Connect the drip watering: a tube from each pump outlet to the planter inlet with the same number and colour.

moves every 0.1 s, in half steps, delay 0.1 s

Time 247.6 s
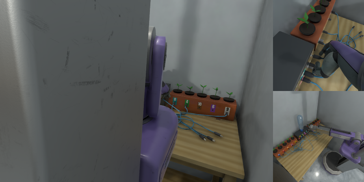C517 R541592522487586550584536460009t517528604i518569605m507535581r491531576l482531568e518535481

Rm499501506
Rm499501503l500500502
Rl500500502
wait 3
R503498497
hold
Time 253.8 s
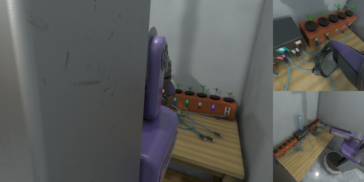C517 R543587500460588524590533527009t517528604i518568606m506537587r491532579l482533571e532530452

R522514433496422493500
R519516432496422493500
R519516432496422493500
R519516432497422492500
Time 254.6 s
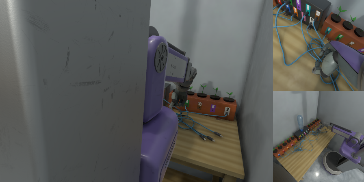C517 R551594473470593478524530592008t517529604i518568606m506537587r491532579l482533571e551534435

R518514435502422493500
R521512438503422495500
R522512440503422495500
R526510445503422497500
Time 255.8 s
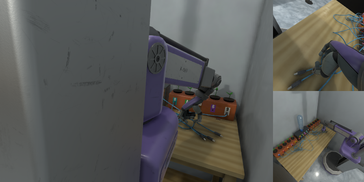C517 R573599446518594472406525522008t517529604i518568606m506537587r491532579l482533571e576540440

R580494513479424501500
R587496519477426499500
R587502521474428498500
R573512515478446499500
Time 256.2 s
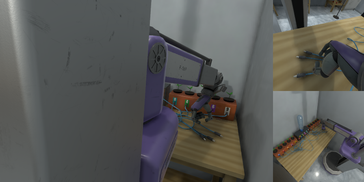C517 R590598448530591473407522470008t517529604i518568606m506537587r491532579l482533571e584542457

R549520507483466499500
R526514502489484499500
hold
R502498499499498498500
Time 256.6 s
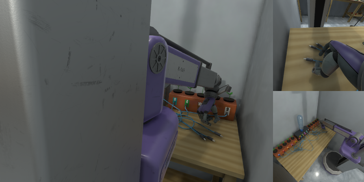C517 R599601450536589471416517449008t517529604i518568606m506537587r491532579l482533571e587547463

hold
hold
R504508488500492500500
R509520478499484503500
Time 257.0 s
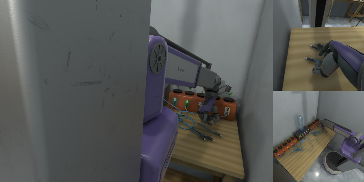C517 R599601450537588471417517448008t517529604i518568606m506537587r491532579l482533571e587547462

R514536468496478508500
R516548465494476508500
R514546474494484506500
R508536485496492506500
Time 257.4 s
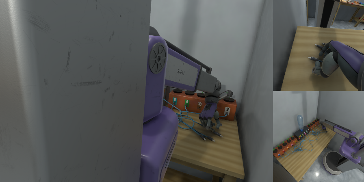C517 R602609444537589474424512436008t517529604i518568606m506537587r491532579l482533571e587556459

R503518495
hold
R502508499
hold
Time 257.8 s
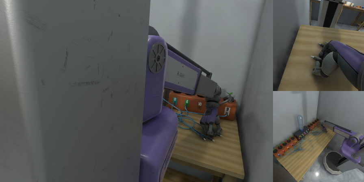C517 R602612443535590473425509434007t517529604i518565603m506537587r491532579l482533571e588558459

Ri499503503
Rt500503500i499499502
Rt500504500i500497502
Rt500505500
Ri500497501
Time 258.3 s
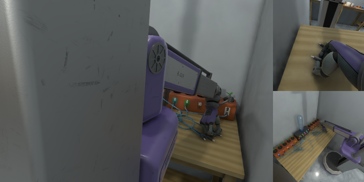C517 R602612443535590473425509434003t517532604i519562603m506537587r491532579l482533571e588558459

Rt500503500i500497501
Ri500497501
Rt500503498i500497500l501500500
Rt501514492i502488493m500498496r500499496l501499497
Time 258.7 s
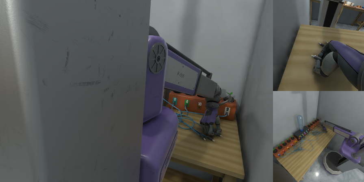C517 R602612443535590473425510434000t518534604i519558603m506537587r491532579l482533571e588558459

Rt503523485i505481485l502499496
Rt504526482i505478482m500498496r500499496
R497490497502506499500t503526482m501498496r500499496l502499496
R494466494508516497500m501498496r500499496l501499496
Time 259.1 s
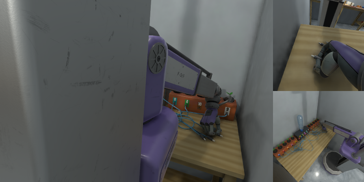C517 R602612443535590473425510434000t518536603i520556601m506535583r492531575l483531567e588558459

R488456489513534495500t503524482i504481485m500499496r500499496
R485466486516554497500t504521485i504484489m500499496r500499496l501499496
R482486485515568501500t503516488i502487492m500499496r500499496l501500496
R485498486516574503500i503487491m500499496r500499496l501500496
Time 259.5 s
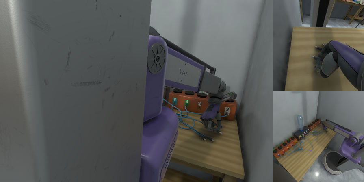C517 R599606441530591472411517458000t517536605i520556602m507533578r492529571l483530562e593550451

R486504490514574504500t503519486i503484489m500499496r500499496
R487508492513574502500t504521483i504482486m500499496r500499496l500500498
R485510494513574502500t505525480i505479483m500500496r500500496
R486510496513576500500t505527478i505478481l500501499
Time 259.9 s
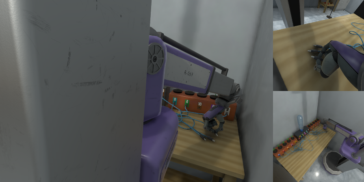C517 R596607439514594469402517508000t516537605i519556602m507532573r492528567l483530558e599549438

R487508500511576501500m500501498r500500497
R489506504508576499500r500500497
R491502510508574499500t506527477m500500499
R494498513506574500500
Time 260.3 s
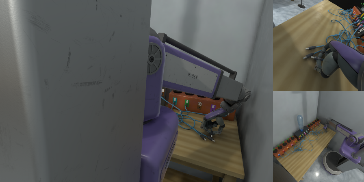C517 R593609440499596472419515556000t515537605i520556602m507533570r492528564l483531556e599550425

R494496519504576501500
R495492523504576501500
R496490527504576501500
R497486528503574503500
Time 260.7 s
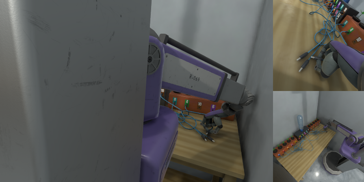C517 R591608444485597479458513590000t515537605i520556602m507532570r492528564l483531556e594549417

R496486533503574503500
R497484535504574505500
R498484537504576505500
R498484537504576505500
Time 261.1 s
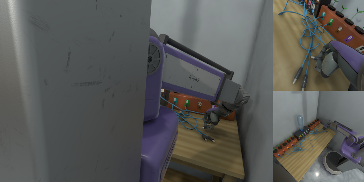C517 R591605451474596491506511599000t515537605i520556602m507532570r492528564l483531556e585547414

R496486537506576504500
R496486537507574502500
R496486537507574502500
R496486537507574502500
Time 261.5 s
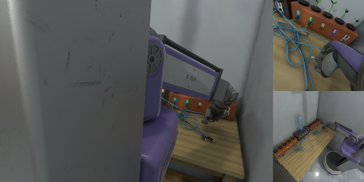C517 R590602460471595509554509583000t515537605i520556602m507532570r492528564l483531556e573545415

R495490535507574502500
R493490536506576500500
R494490538508576499500
R495492540508576499500
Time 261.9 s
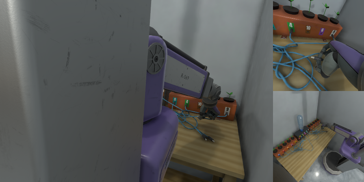C517 R589600468479594526588507546000t515537605i520556602m507532570r492528564l483531556e559544422

R495494542508574499500
R498496543508574497500
R500500549507576496500
R504504556504576494500
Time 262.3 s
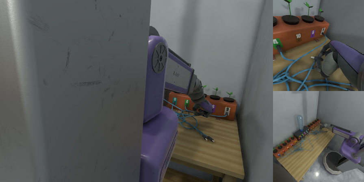C517 R589599477496593538600505498000t515537605i520556602m507532570r492528564l483531556e549545437

R509510556504566494500
R512516553503546497500
R512516536502524499500
R508508516t506525479i505479482
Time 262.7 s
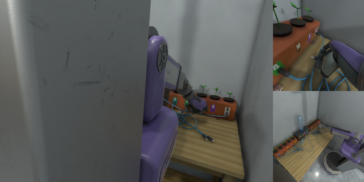C517 R591602488514591538592503460000t515537605i520556602m507532570r492528564l483531556e547549456

Rt506522483i504482486m500500499r500500498l501500499
R499498498t505517487i503485490m500499498r500500497l500500498
Rt504514490i502488493m500500499l500500499
Rr499500499
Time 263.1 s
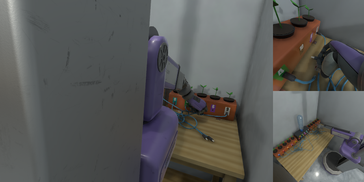C517 R592602489514591538591503458000t515537605i519556603m507532569r492528562l483531555e547549457

Rl501500502
hold
R504498505504506499500
R507498515509512497500
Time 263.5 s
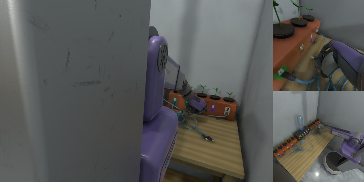C517 R592602489514591538591503458000t515537605i520556603m507532569r492528563l483531556e547550457

R509496520513516494500
R509496520513516494500
R512496521
R512498523504504499500
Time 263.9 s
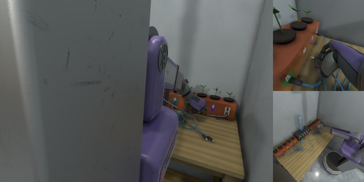C517 R594602493522587543586504449000t515537605i520556603m507532569r492528563l483531556e547551461

R512498521
R508498516
R506498511
R505498509
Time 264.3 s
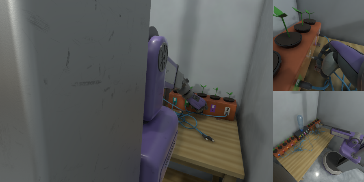C517 R596602497522587544586504449000t515537605i520556603m507532569r492528563l483531556e549551465

R504498507
Rt504517489i502486491m500500501r500501500
Rt505519486i503483488
Rt506522484i504482486
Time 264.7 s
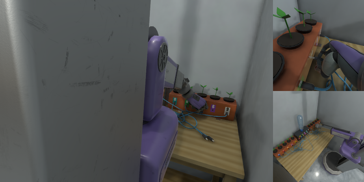C517 R596602498522587544586504449000t514537605i520556603m507532569r492529564l483531556e549551466

Rt506524481i504480483
Rt507527477i505477480
R501500504
R502500506
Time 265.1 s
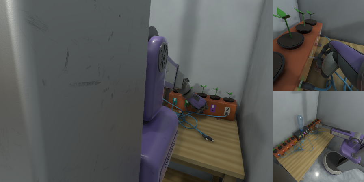C517 R596602498522587544586504449000t514537605i520556603m507532570r492529564l483531556e549551466

R503500508
R503500509
R504500511
R503500516500500500500
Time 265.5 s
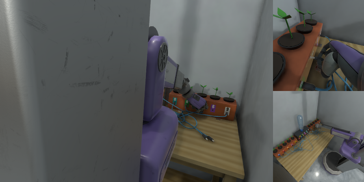C517 R597602499522587544586504449000t513538605i520556603m507532570r492529564l483531556e550551467

R505502520
R505500521
R506500525
R505502526
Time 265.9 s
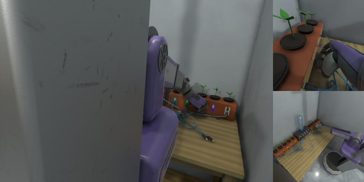C517 R597601500523587544585504448000t511539604i520557603m507532570r492529564l483531556e550551468

hold
Rt511524480
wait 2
R499504511t511523482i505477481m500500501l500500502
R497502505t509514490i502486490m500501506r500500503
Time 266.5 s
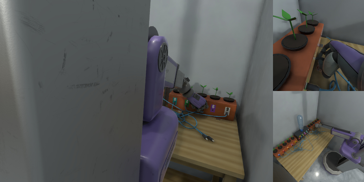C517 R597601500523587544585504448000t510539603i520557603m507532570r492529564l483531556e550551469

R497504503t507499498i499501499m500501511r499501510l500501507
R497502503t505491500i498509502m500502512r499501508l500501512
R497502503t506489501i498510503m499503511r499501506
R497500499t504489502i498509503r500501503l500501507
